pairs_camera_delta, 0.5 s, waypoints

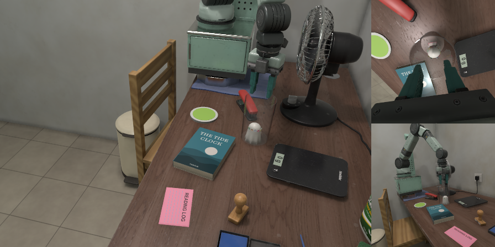R 233 -101 1004, -1 83 56, 86 30 -42, 42. Camera 669, 1 -82 -57

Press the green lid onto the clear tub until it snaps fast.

position x=-68 y=-32 z=+26 grip=+28
